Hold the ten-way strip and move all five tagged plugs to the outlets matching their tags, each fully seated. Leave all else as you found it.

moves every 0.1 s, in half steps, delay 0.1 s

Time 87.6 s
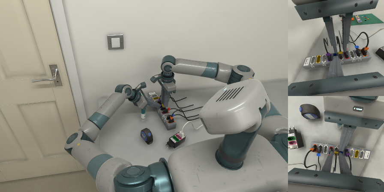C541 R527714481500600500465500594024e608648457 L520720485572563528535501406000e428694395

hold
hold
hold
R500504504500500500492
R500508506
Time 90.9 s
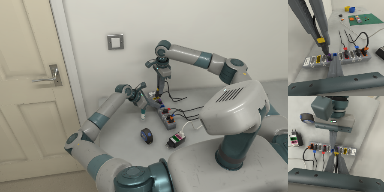C541 R519699493500600499465501594012e594640456 L520720485572563528535501406000e428695395

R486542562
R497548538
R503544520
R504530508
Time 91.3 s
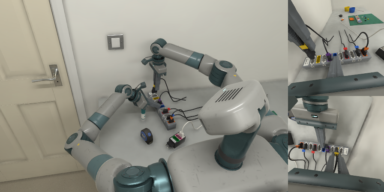C541 R515703504500600499465501594012e584642455 L520720485572563528535501406000e428695395

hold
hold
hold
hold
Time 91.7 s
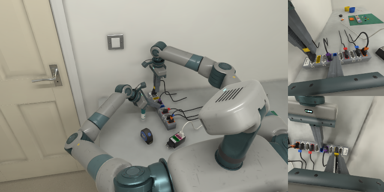C541 R516707505500600500465500594012e584644455 L520720485572563528535501406000e428695395

R510506504500500496500
R518512506502500492500e492498498
R522520507504500490500e494496498
R520524505506500488500e490502498 Le510508504
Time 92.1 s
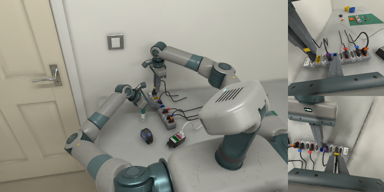C541 R516708505502600500465500594012e584644455 L520720485572563528535501406000e428695395

R514528504
R508530502
R504532502
R502534500
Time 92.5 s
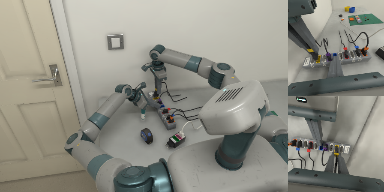C541 R519712506507600503465500594012e584646455 L520720485572563528535501406000e428695395

R502534500
R502532500
hold
R500516500
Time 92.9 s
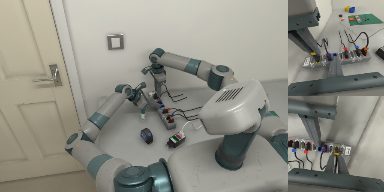C541 R519716506507600503465500594012e584648455 L520720485572563528535501406000e428695395

hold
hold
hold
R500516498
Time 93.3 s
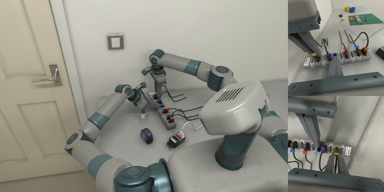C541 R519718506507600503465500594012e583649455 L520720485572563528535501406000e428695395

R500528498
R500538500
R500542500
R500538500
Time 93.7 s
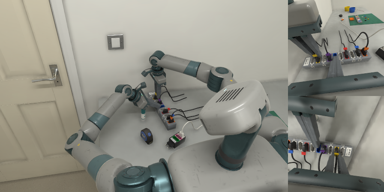C541 R519720506507600503465500594012e583650455 L520720485572563528535501406000e428695395

hold
hold
hold
R502512500
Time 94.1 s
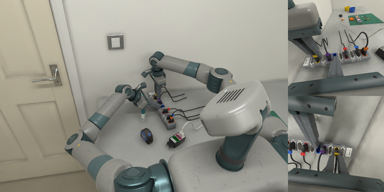C541 R519721506507600503465499594012e583651455 L520720484572563528535501406000e428695395

R502500500498500500510
R502496500498500500508
hold
hold
R502490498
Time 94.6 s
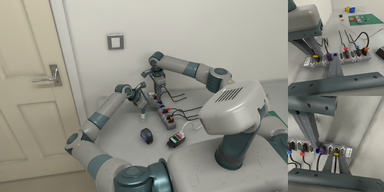C541 R519721506508600502465500594020e583651455 L520720485572563528535501406000e428695395

R500476498
R494454498e490468498
R480430493
R468420485
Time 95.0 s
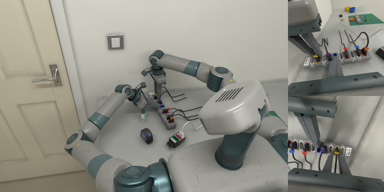C541 R518717506507600503465500594020e582647455 L520720485572563528535501406000e428695395

R459432477500500502500
R461452467498500502495
R483474448498500504500
R508492426498500504500
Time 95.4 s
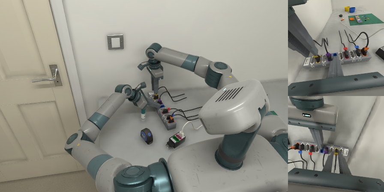C541 R513707503507600503465500594015e579642454 L520720485572563528535501406000e428695395

R533502401498500504500e596510517
R547508381498500504500e606510517
R555508369496500506500e610512513
R556508362e602514509
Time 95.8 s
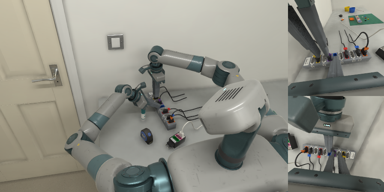C541 R515706490505600503465499594015e591643456 L520720485572563528535501406000e428695395

R555510369496500504500e590518506
R553514383494500504500e576518502
R552528413494500504500e568522500
R551540445
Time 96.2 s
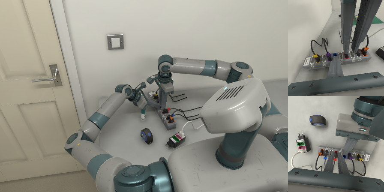C541 R523707470502600502465498594015e606644457 L520720485572563528535501406000e428694395

R543546475496502502500
R536542493
R522528501
R512516502
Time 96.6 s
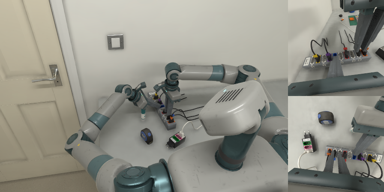C541 R530713463500600501465499594015e615648457 L520720485572563528535501406000e428695395

hold
hold
hold
hold
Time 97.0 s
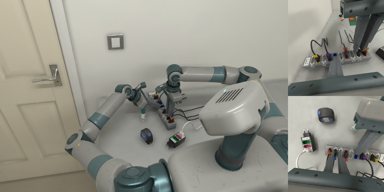C541 R532715463500600500465500594015e616650457 L520720485572563528535501406000e428695395

R502504498
R502506496
R502514496
R502520498
R502528500
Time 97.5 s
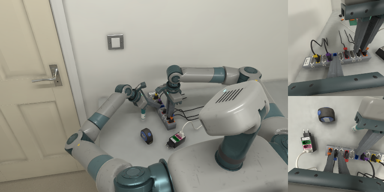C541 R532716463500600500465500594015e616650456 L520720485572563528535501406000e428695395

R502532500
R502526500
hold
hold
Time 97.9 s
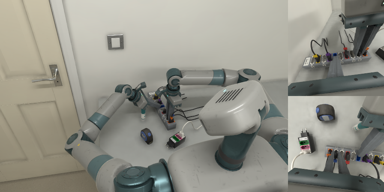C541 R532721463500600500465500594015e616653456 L520720485572563528535501406000e428695395

hold
R500502500500500500485
hold
R500502500
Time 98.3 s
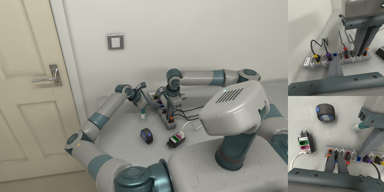C541 R532721463500600500465500594012e616653456 L520720485572563528535501406000e428695395

hold
R500500500
R500492500
R500484500
R500472500
R500460500
R500440500
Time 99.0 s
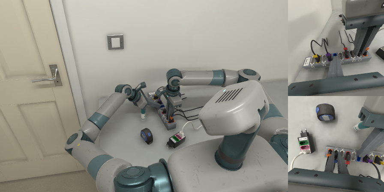C541 R532721463500600500465500594012e616653456 L520720485572563528535501406000e428695395

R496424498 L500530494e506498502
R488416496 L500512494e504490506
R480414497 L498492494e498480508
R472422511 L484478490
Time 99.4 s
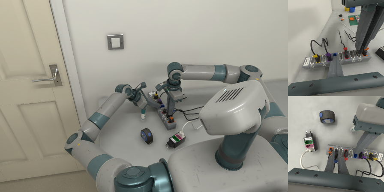C541 R531710462500600500466500594012e616647457 L520720485572564528535501406000e428695395

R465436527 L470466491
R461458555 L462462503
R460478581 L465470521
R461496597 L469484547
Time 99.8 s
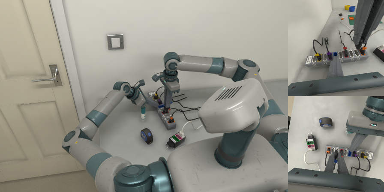C541 R526699468500600499465501594012e608640457 L515716484571566526535500406000e425690395

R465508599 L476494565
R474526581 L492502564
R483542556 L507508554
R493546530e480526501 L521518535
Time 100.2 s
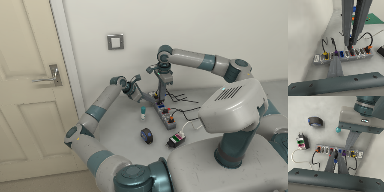C541 R520701482501600499466501594012e600642457 L512715494571566526534500406000e430688401

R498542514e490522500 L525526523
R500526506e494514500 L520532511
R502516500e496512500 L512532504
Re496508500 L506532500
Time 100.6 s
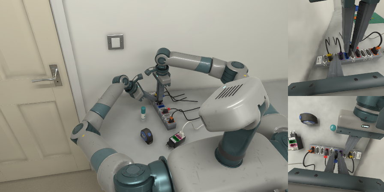C541 R519707485500600500465500594012e599644457 L515719498571566526535500406000e434689402

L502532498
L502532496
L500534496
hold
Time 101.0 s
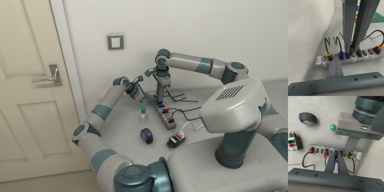C541 R519707485500600500465500594012e600644457 L515720498572564527535501406000e435690402

hold
hold
hold
R510504506496500508500
